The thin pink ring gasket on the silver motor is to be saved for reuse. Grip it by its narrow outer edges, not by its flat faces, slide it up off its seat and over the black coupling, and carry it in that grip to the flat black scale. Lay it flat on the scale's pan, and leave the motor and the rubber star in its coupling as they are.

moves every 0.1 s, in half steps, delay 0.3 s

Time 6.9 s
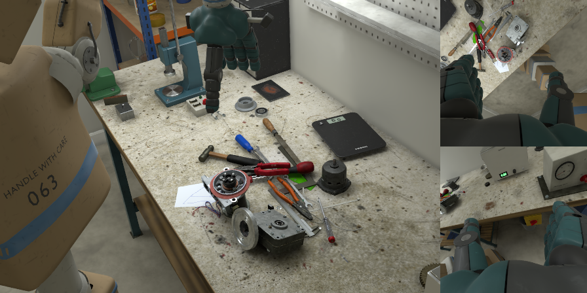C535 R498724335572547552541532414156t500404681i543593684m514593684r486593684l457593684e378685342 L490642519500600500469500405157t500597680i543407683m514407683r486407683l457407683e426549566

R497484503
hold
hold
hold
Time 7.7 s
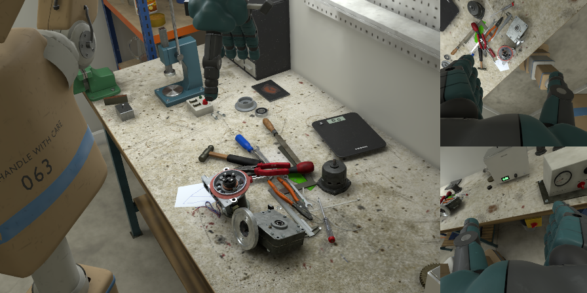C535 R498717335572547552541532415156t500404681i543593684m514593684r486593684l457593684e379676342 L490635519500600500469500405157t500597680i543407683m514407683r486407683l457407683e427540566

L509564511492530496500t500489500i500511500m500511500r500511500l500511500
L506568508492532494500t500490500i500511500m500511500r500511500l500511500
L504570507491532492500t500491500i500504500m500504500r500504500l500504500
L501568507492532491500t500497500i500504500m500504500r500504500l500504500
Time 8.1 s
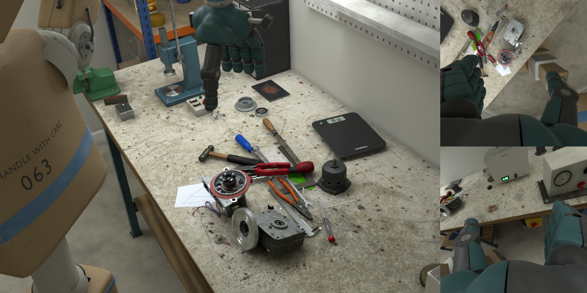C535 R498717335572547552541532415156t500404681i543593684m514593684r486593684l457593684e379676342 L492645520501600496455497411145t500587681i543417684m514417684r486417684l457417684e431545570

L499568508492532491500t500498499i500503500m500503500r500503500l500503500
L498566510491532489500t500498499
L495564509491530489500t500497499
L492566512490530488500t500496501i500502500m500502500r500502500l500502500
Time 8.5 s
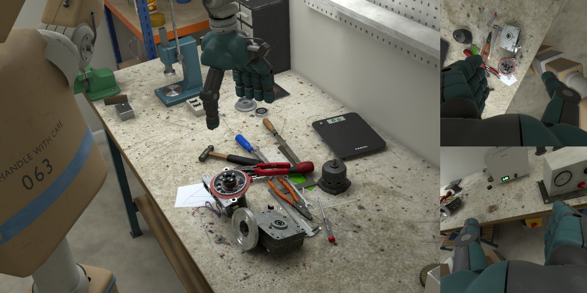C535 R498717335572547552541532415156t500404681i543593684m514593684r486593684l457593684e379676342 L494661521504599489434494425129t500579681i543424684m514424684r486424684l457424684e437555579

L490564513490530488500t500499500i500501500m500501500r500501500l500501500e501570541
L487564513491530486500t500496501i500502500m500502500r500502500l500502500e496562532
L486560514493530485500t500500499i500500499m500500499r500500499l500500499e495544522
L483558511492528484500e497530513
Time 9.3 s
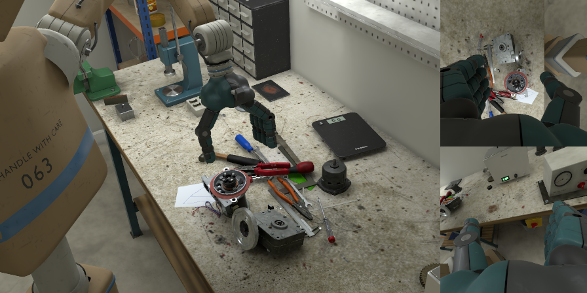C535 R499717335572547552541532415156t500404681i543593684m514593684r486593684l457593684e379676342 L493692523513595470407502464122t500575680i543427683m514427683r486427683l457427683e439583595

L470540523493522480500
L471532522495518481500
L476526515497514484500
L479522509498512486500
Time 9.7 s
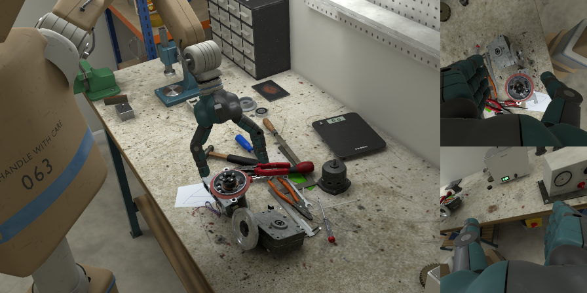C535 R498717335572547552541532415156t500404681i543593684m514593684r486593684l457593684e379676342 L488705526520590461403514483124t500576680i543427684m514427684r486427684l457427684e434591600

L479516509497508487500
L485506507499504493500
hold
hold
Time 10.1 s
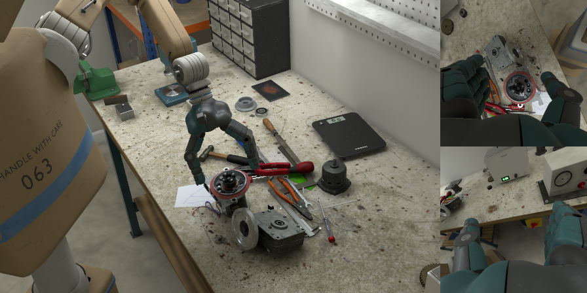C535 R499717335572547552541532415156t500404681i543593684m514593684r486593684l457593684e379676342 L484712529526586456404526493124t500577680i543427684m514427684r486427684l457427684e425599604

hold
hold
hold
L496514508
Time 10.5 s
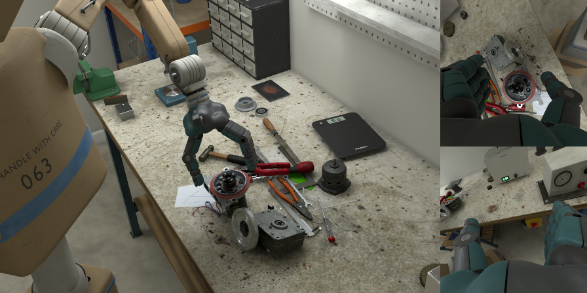C535 R499717335572547552541532415156t500404681i543593684m514593684r486593684l457593684e379676342 L483712529528585455404528494124t500577680i543427684m514427684r486427684l457427684e422602605

L497534513502500499500
L497540513
L499538511
R500498500 L501536507
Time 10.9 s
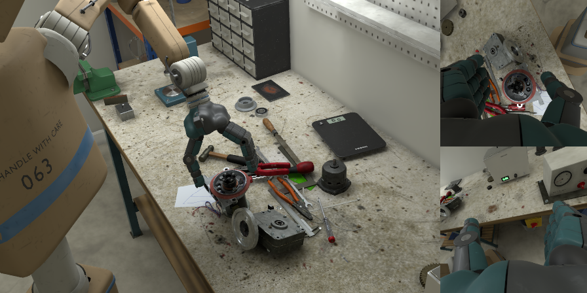C535 R499717335572547552541532415156t500404681i543593684m514593684r486593684l457593684e379676342 L483715530527585456404528494124t500577680i543427684m514427684r486427684l457427684e419607606

L501530504
L501526504
L499520506
L497510503
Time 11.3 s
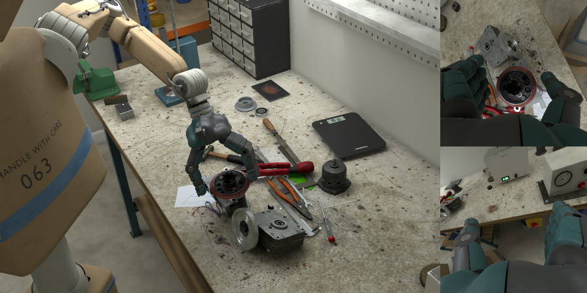C535 R499717335572547552541532415156t500404681i543593684m514593684r486593684l457593684e379676342 L483724532527585455404528494124t500577680i543427684m514427684r486427684l457427684e405631605

hold
hold
hold
hold
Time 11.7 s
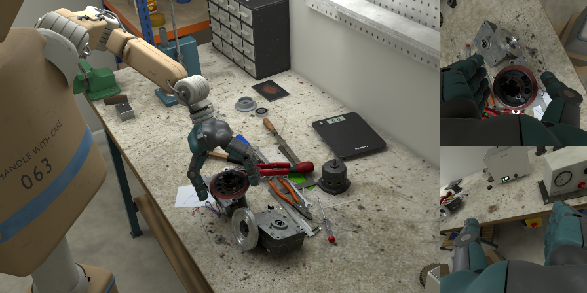C535 R499717335572547552541532415156t500404681i543593684m514593684r486593684l457593684e379676342 L484728532528585456404528494124t500577680i543427684m514427684r486427684l457427684e401640603

hold
R497496500 L496494501
hold
hold
hold
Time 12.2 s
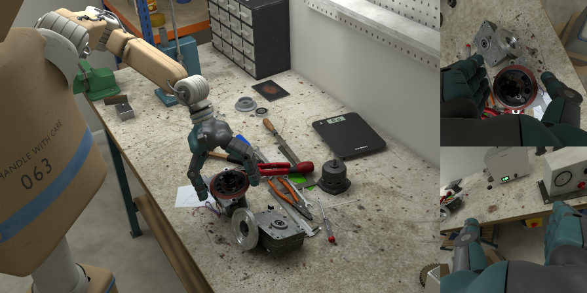C535 R499717335572547552541532415156t500404681i543593684m514593684r486593684l457593684e379676342 L484728532528585456404528494124t500577680i543427684m514427684r486427684l457427684e401640603

L500500500t500495500i500505500m500505500r500505500l500505500
L502504499t500489500i500511500m500511500r500511500l500511500
Lt500488500i500512500m500512500r500512500l500512500
Lt500488500i500512500m500512500r500512500l500512500
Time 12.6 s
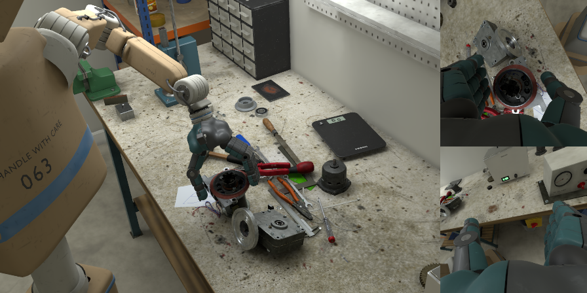C535 R499717335572547552541532415156t500404681i543593684m514593684r486593684l457593684e379676342 L484728533528585456404528494124t500577680i543427684m514427684r486427684l457427684e401639603

Lt500488500i500512500m500512500r500512500l500512500
L497496500500498500500t500488500i500510500m500510500r500510500l500499500
Lt500498500i500499500m500499500r500499500l500499500
Lt500497501m500498500r500498500
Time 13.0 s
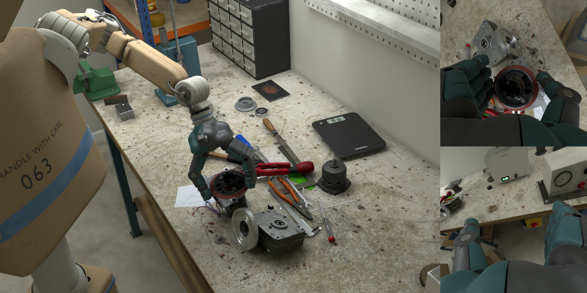C535 R499717335572547552541532415156t500404681i543593684m514593684r486593684l457593684e379676342 L484729532528585456404528494100t500565680i543440684m514440684r486440684l457440684e400641602

Li500499500
L497494500l500501500
L497492500t500498500
L494490499
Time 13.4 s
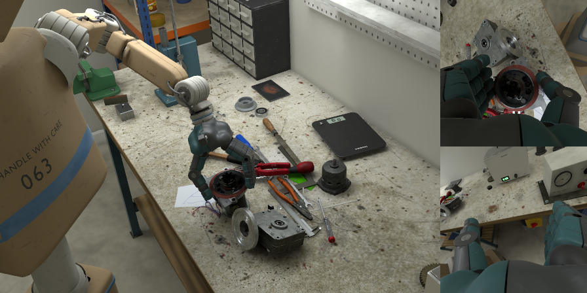C535 R499717335572547552541532415156t500404681i543593684m514593684r486593684l457593684e379676342 L484729532528585456404528493099t500564680i543440684m514440684r486440684l457440684e400641602

L494488499
L496486498
L496484498
L496480498t500497500i500502500m500502500r500502500l500502500
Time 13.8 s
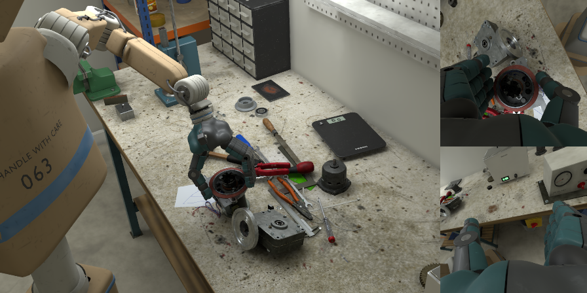C535 R499717335572547552541532415156t500404681i543593684m514593684r486593684l457593684e379676342 L484728532528585456404528493099t500564681i543439684m514440684r486440684l457439684e401640603

L497478500
L500470500
L500462500
L501460502
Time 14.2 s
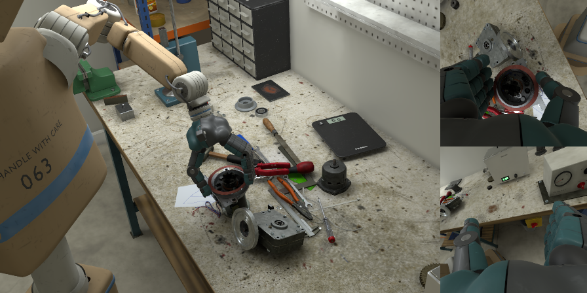C535 R499717335572547552541532415156t500404681i543593684m514593684r486593684l457593684e379676342 L484725532528585456404528493099t500564680i543440684m514440684r486440684l457440684e403635604

L504464505
L503476503
hold
hold
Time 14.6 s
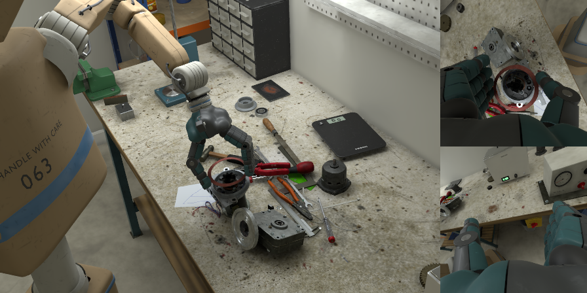C535 R499717335572547552541532415156t500404681i543593684m514593684r486593684l457593684e379676342 L485717532528586456404528493098t500564680i543440683m514440683r486440683l457440683e411619607

hold
hold
L520488509498490501500
L547480518497480503500
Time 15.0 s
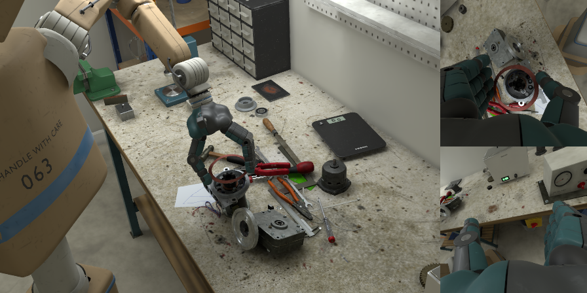C535 R499717335572547552541532415156t500404681i543593684m514593684r486593684l457593684e379676342 L485716532528585456404528493098t500564680i543440683m514440683r486440683l457440683e416611607

L566474529497472503500
L575474537497468500500
L577476545496464498500
L576480554493464495500
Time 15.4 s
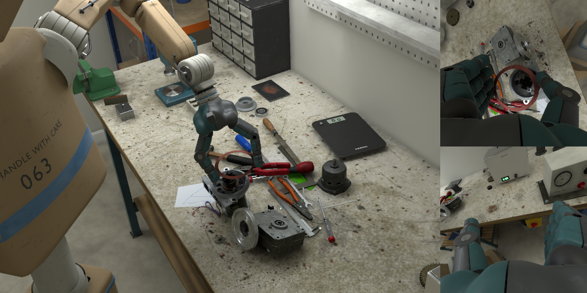C535 R499717335572547552541532415156t500404681i543593684m514593684r486593684l457593684e379676342 L492714535531585458405526483098t500564680i543440684m514440684r486440684l457440684e418609606

L574484561492464491500
L569488565494464490500
L568488569494464490500
L565492571493464488500
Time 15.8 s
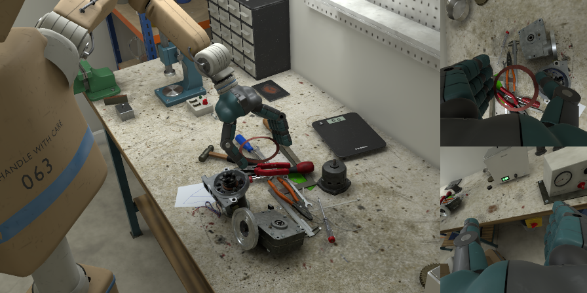C535 R499717335572547552541532415156t500404681i543593684m514593684r486593684l457593684e379676342 L510710546542583464413526458098t500564680i543440684m514440684r486440684l457440684e423608605

L563494575494464487500
L561494577493464485500
L558496579491464486500
L557498580493466488500
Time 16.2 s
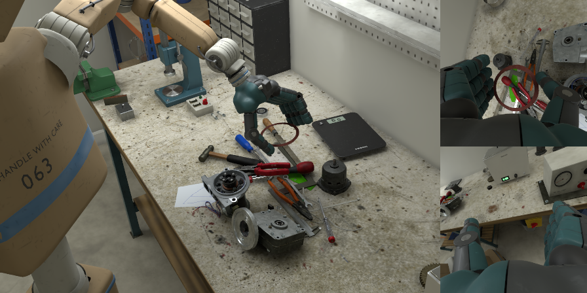C535 R499717335572547552541532415156t500404681i543593684m514593684r486593684l457593684e379676342 L526708561557578473430528435098t500564680i543440684m514440684r486440684l457440684e421614606

L555498582494466487500
L554498580493464485500
L552498581493464485500
L551498580491466486500
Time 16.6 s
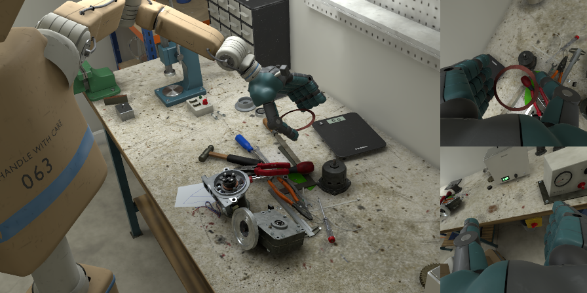C535 R499717336572547552541532415156t500404681i543593684m514593684r486593684l457593684e379676342 L540708578569571484451529417098t500564680i543440684m514440684r486440684l457440684e420625605

L546498574493468488500
L539498566495472488500
L533498556497476490500
L524498545496480493500
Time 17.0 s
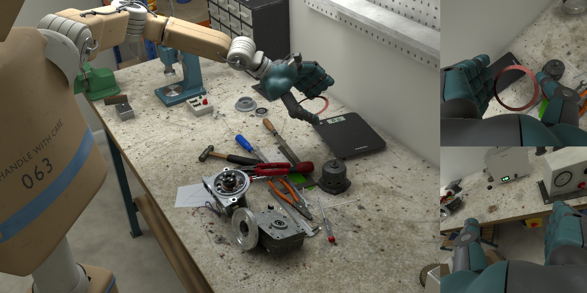C535 R499717335572547552541532415156t500404681i543593684m514593684r486593684l457593684e379676342 L552708596577564498477525406098t500564680i543440684m514440684r486440684l457440684e422636602

L512498524499488496500
hold
hold
hold
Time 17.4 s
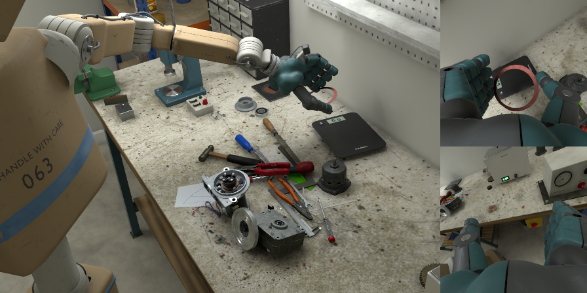C535 R499717335572547552541532415156t500404681i543593684m514593684r486593684l457593684e379676342 L559708608580560508494522403098t500564680i543440684m514440684r486440684l457440684e426643599

hold
hold
L496494498
hold
hold
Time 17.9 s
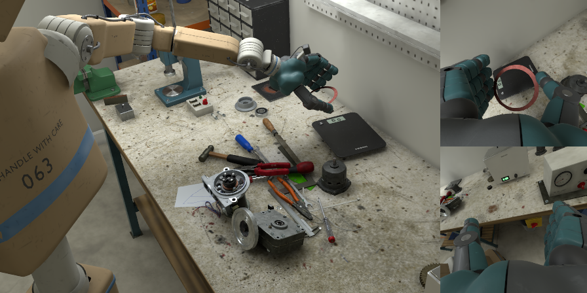C535 R499717335572547552541532415156t500404681i543593684m514593684r486593684l457593684e379676342 L559709608580559509494523403098t500564680i543440684m514440684r486440684l457440684e426644598

hold
R496502498 L496500498
R497514500e508516501 L496512498e505524496
R497530500e508534501 L496528498e505540496
R497544500e510544502 L496542498e505552496
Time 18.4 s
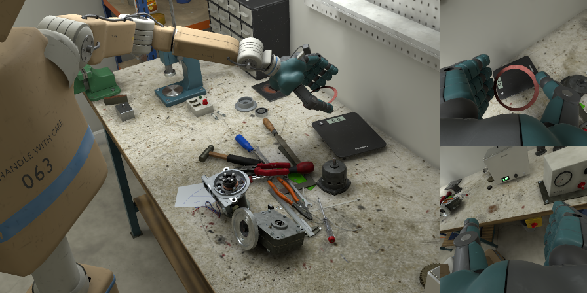C535 R499717335572547552541532415156t500404681i543593684m514593684r486593684l457593684e379676342 L559708608580559509494523403098t500564680i543440684m514440684r486440684l457440684e426644598

R497550497e511544504 L497548497e506558492
R499546498e510544502 L497544497e505554493
R497540500e507542502 L496536498e505548496
R496536498e506540501 L496534498e505546496
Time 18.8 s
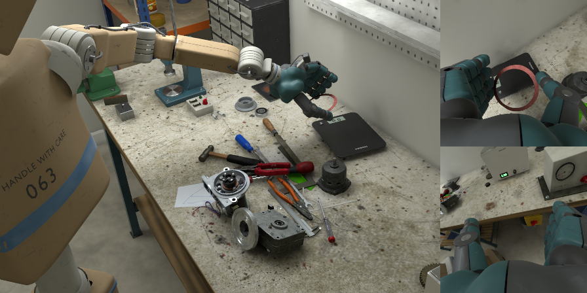C535 R499725336572547552541532415156t500404681i543593684m514593684r486593684l457593684e379682342 L559717608580559509494523403098t500564680i543440684m514440684r486440684l457440684e426651598

R496534498e506540501 L496530498e506544498
R496522498e505536496 L496520498e504534502
hold
hold
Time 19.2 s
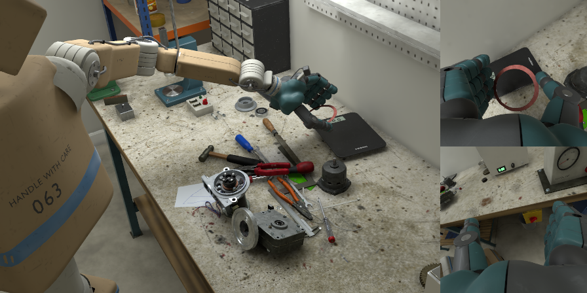C535 R499735335572547552541532415156t500404681i543593684m514593684r486593684l457593684e380692343 L559726608580559509494523403098t500564680i543440684m514440684r486440684l457440684e426661598

hold
hold
hold
L523508502
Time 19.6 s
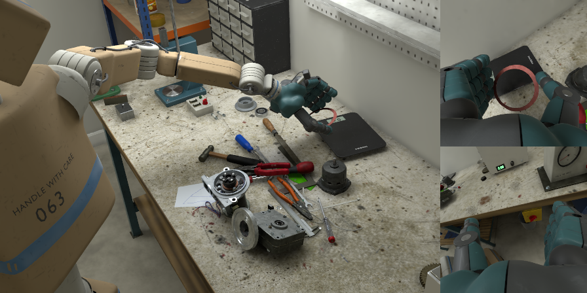C535 R498737335572547552541532415156t500404681i543593684m514593684r486593684l457593684e379696342 L559728608580559509494523403098t500564680i543440684m514440684r486440684l457440684e426664598

L548518507
L563526507
L563528507
L555526506
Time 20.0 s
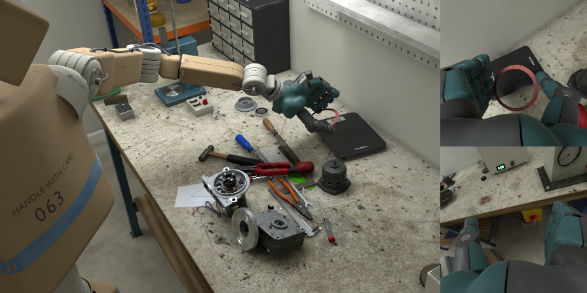C535 R498737335572547552541532415156t500404681i543593684m514593684r486593684l457593684e379696342 L563730608580559509494523403098t500564680i543440684m514440684r486440684l457440684e428666597

R496498498 L545524507502498499500
L535522505
L528522503
L521520503
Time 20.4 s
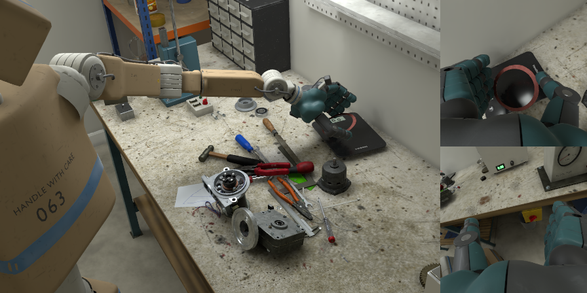C535 R499737335572547552541532415156t500404681i543593684m514593684r486593684l457593684e379696342 L576737610580559509494523403098t500564680i543440684m514440684r486440684l457440684e442676586

L515518503
L508514501
L504512499
L499506498
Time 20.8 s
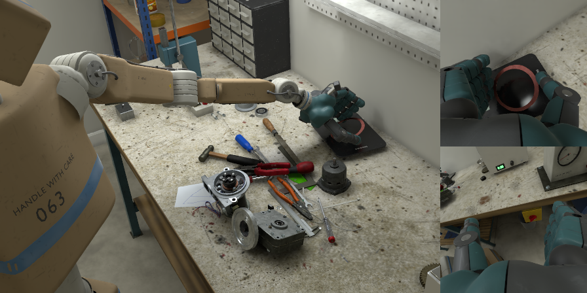C535 R499737335572547552541532414156t500404681i543593684m514593684r486593684l457593684e379696342 L582743611580559509494523403098t500564680i543440684m514440684r486440684l457440684e454678577

hold
hold
L494498499500500500500t500499500i500501500m500501500r500501500l500501500
Lt500501500i500501500m500501500r500501500l500501500
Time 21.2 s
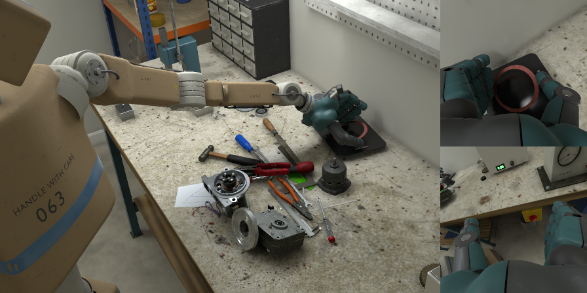C535 R499737335572547552541532415156t500404681i543593684m514593684r486593684l457593684e379696342 L584745611581559509494523403098t500564680i543440684m514440684r486440684l457440684e459678573

Li500499500m500499500r500499500l500499500
Lt500502500i500498500m500498500r500498500l500498500
Lt500503500i500497500m500497500r500497500l500497500
Lt500504500i500496500m500496500r500496500l500496500
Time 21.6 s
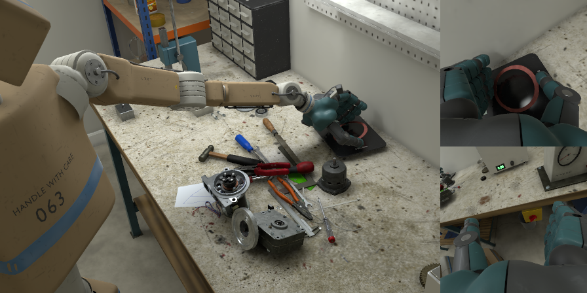C535 R499737335572547552541532415156t500404681i543593684m514593684r486593684l457593684e379696342 L584745611581558509494522403099t500564680i543440683m514440683r486440683l457440683e459678573

Lt500511500i500491500m500491500r500491500l500490500
Lt500516500i500489500m500489500r500489500l500488500
Lt500518499l500491500
Lt500516498
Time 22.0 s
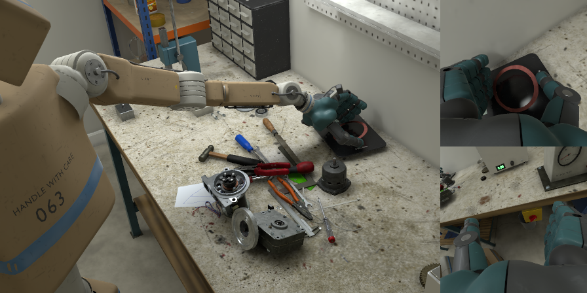C535 R499737335572547552541532415156t500404681i543593684m514593684r486593684l457593684e379696342 L584745612581558509495522403103t500565680i543436684m514436684r486436684l457436684e459678573

Lt500513498
Lt500510498
L493496495
L491484495t500506498
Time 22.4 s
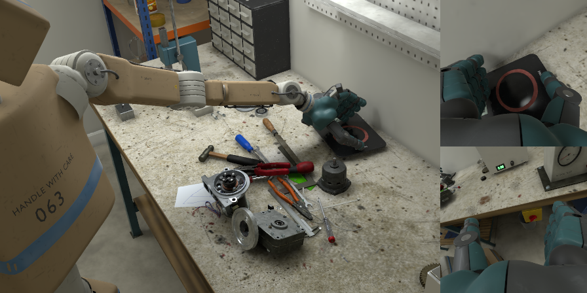C535 R499737335572547552541532415156t500404681i543593684m514593684r486593684l457593684e379696342 L584745612581558509495522403126t500578681i543427684m514427684r486427684l457427684e459678573

L479464497t500503499
L465438495t500496500
L447422492502500499500t500493501
L431416490t500493501
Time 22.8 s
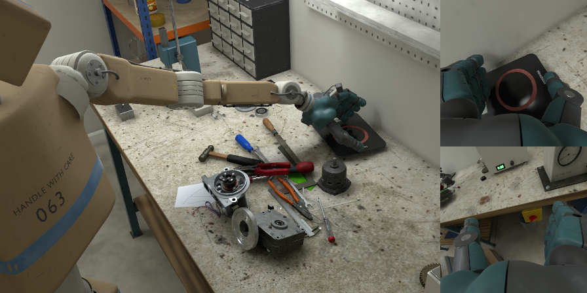C535 R499737335572547552541532415156t500404681i543593684m514593684r486593684l457593684e379696342 L583743611580559509495522403133t500585679i543426684m514426684r486426684l457426684e458678574

L422422487
L419432484
L426444486
L440460487t500498500
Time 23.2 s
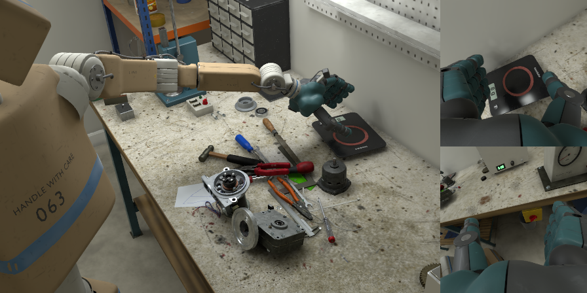C535 R498737335572547552541532415156t500404681i543593684m514593684r486593684l457593684e379696342 L572728610580558511496524403128t500580680i543426684m514426684r486426684l457426684e440673589

L460476489
L479488494497502500500
hold
hold
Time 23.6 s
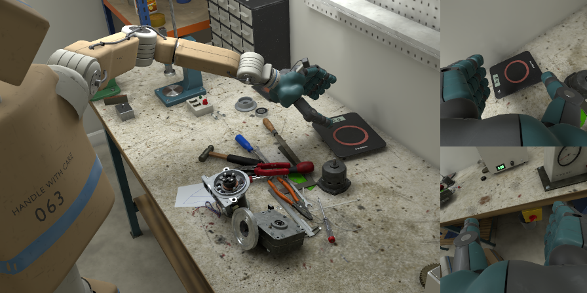C535 R498737335572547552541532415156t500404681i543593684m514593684r486593684l457593684e379696342 L558718608581558510495524403126t500578680i543426684m514426684r486426684l457426684e426655602

hold
hold
L495494497
L493494498
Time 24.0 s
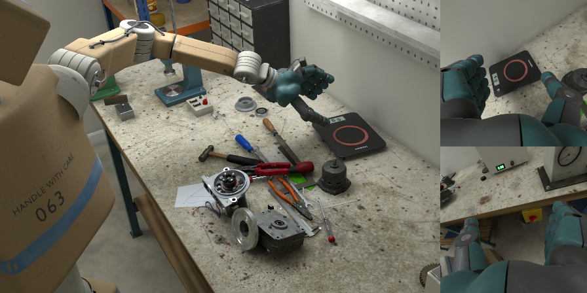C535 R499737336572547552541532415156t500404681i543593684m514593684r486593684l457593684e379696342 L557718608581558509495522403125t500577680i543426684m514426684r486426684l457426684e425651603

L493494498
hold
hold
hold
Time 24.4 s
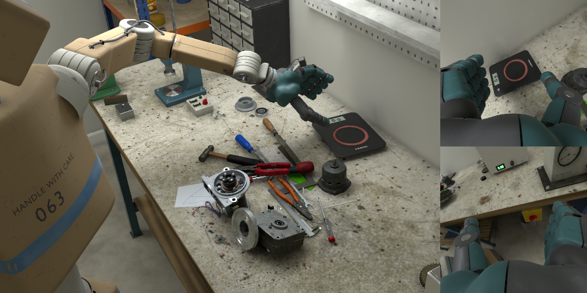C535 R499737335572547552541532415156t500404681i543593684m514593684r486593684l457593684e379696342 L556718608581558509495522403125t500577680i543426684m514426684r486426684l457426684e424651603

hold
hold
hold
hold
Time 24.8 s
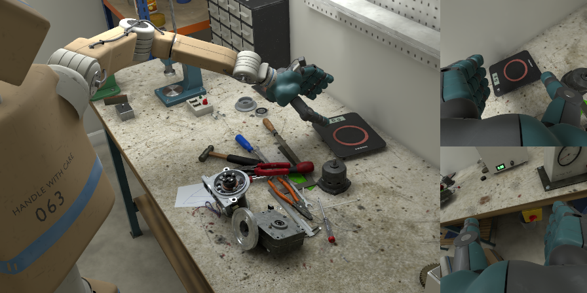C535 R499737335572547552541532415156t500404681i543593684m514593684r486593684l457593684e379696342 L556718608581558509495522403125t500577680i543426684m514426684r486426684l457426684e424650603

hold
hold
hold
hold
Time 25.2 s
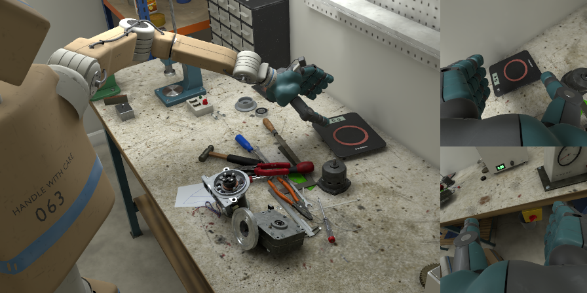C535 R499737335572547552541532415156t500404681i543593684m514593684r486593684l457593684e379696342 L556718608581558509495522403125t500577680i543426684m514426684r486426684l457426684e424650603

done
